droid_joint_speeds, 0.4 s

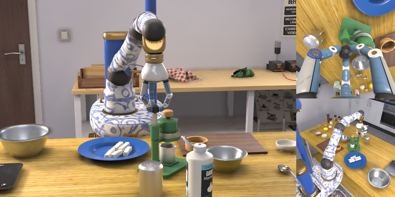R joints -24 44 -30 51 20 89 -127, 625 108 235, 0 0 -100, -62 78 0, 25, tips 0 -20 146, 18 9 146, -18 11 146. Torso joints 580. Base. Camera 2168 -21 641, -97 7 -24, 7 100 -1

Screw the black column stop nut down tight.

[-0.16, 0.07, -0.38, 0.00, 0.26, 0.04, 1.94, 0.93, 0.000, 0.009, -0.004, -0.013, -0.005, -0.005, 0.012, -0.008, -0.007, -0.002, 0.000, 0.000, 0.000]
